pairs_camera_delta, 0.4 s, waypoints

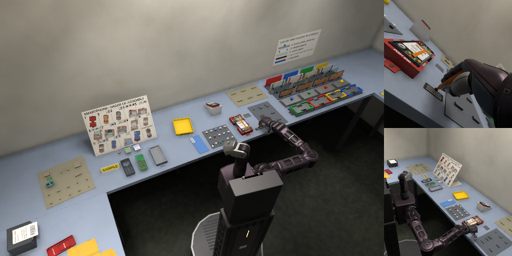R 487 -22 2000, -15 32 94, -39 -89 24, 0, tips 13 33 104, 21 47 106, 5 45 105, -9 36 47, -18 35 43. Base. Camera 2276, 1 -70 -72

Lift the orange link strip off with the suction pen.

position x=+0 y=-6 z=-6 rotation rx=+0.1 ry=+0.0 rz=+0.0 grip=-1 thumb thumb_x=+0 thumb_y=+12 thumb_z=-4 index index_x=-2 index_y=-10 index_z=-3 middle middle_x=+0 middle_y=-6 middle_z=-3 ring ring_x=+0 ring_y=+0 ring_z=+0 little little_x=+0 little_y=+0 little_z=+0 | base forward=+0 left=+1 turn_left=+0.0
